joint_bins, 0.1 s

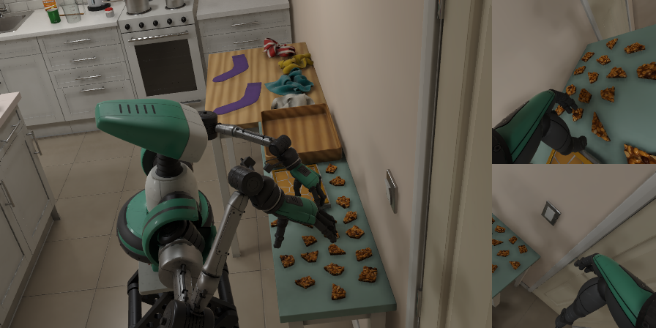R joints 117 95 -54 118 -80 106 -156, 317 -395 421, 3 -1 -100, 100 0 3, 96, tips 15 -12 123, 21 106 124, 4 106 125, -13 107 122, -28 104 102. L joints 65 66 -67 119 74 -53 4, 460 151 80, 1 -2 -100, -68 73 -2, 55, tips 15 -12 124, 24 -82 126, 6 -82 125, -10 -40 66, -21 -39 60. Torso joints 268. Base. Camera 131 -1295 1229, 8 83 -54, 98 -17 -12

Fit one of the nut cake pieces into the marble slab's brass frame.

128 128 128 128 128 128 128 255 128 128 128 128 128 128 128 128 128 128 128 128 128 128 128 130 111 126 113 139 122 98 151 128 128 128 128 128 128 128 128 128 128 128 128 128 128 128 128 128 128 128
